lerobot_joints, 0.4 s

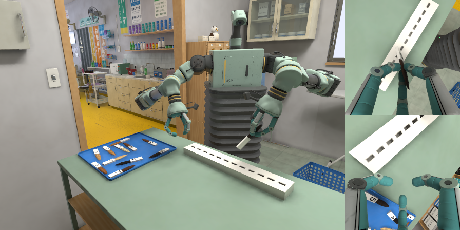R joints 18 58 -11 133 99 -113 105, 424 -315 122, 41 19 -89, 85 -43 30, 44, tips 0 -31 132, 25 15 132, -25 15 132. L joints 78 15 -69 81 122 -104 111, 535 -37 176, -7 -39 -92, -96 -23 17, 7, tips 0 11 146, 10 -6 145, -10 -6 146. Torso joints 434. Base. Camera 1304 -315 487, -96 -4 -29, -3 100 -3
{"right_j1.pos": 18.1, "right_j2.pos": 57.6, "right_j3.pos": -11.4, "right_j4.pos": 133.0, "right_j5.pos": 98.9, "right_j6.pos": -112.5, "right_j7.pos": 105.0, "right_grip.pos": 31, "right_thumb_x.pos": 0.0, "right_thumb_y.pos": -30.5, "right_thumb_z.pos": 132.3, "right_index_x.pos": 25.5, "right_index_y.pos": 15.2, "right_index_z.pos": 132.3, "right_middle_x.pos": -25.4, "right_middle_y.pos": 15.2, "right_middle_z.pos": 132.1, "left_j1.pos": 77.6, "left_j2.pos": 14.5, "left_j3.pos": -69.4, "left_j4.pos": 80.6, "left_j5.pos": 121.8, "left_j6.pos": -104.4, "left_j7.pos": 111.3, "left_grip.pos": 5, "left_thumb_x.pos": 0.0, "left_thumb_y.pos": 11.5, "left_thumb_z.pos": 146.3, "left_index_x.pos": 9.8, "left_index_y.pos": -5.8, "left_index_z.pos": 145.5, "left_middle_x.pos": -9.5, "left_middle_y.pos": -5.7, "left_middle_z.pos": 145.7, "t1.pos": 434.2, "forward.pos": 0.0, "left.pos": 0.0, "turn_left.pos": 0.0}

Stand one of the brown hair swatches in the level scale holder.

{"right_j1.pos": -3.0, "right_j2.pos": 68.5, "right_j3.pos": 6.8, "right_j4.pos": 121.4, "right_j5.pos": 103.5, "right_j6.pos": -107.6, "right_j7.pos": 96.2, "right_grip.pos": 31, "right_thumb_x.pos": 0.0, "right_thumb_y.pos": -31.0, "right_thumb_z.pos": 132.7, "right_index_x.pos": 24.8, "right_index_y.pos": 15.6, "right_index_z.pos": 132.0, "right_middle_x.pos": -25.6, "right_middle_y.pos": 15.2, "right_middle_z.pos": 132.1, "left_j1.pos": 84.0, "left_j2.pos": 2.2, "left_j3.pos": -76.2, "left_j4.pos": 68.6, "left_j5.pos": 115.4, "left_j6.pos": -121.9, "left_j7.pos": 85.4, "left_grip.pos": 0, "left_thumb_x.pos": 0.0, "left_thumb_y.pos": 3.7, "left_thumb_z.pos": 142.4, "left_index_x.pos": 4.0, "left_index_y.pos": 0.0, "left_index_z.pos": 141.6, "left_middle_x.pos": -3.3, "left_middle_y.pos": 0.0, "left_middle_z.pos": 141.8, "t1.pos": 434.2, "forward.pos": 0.1, "left.pos": 0.0, "turn_left.pos": 0.0}
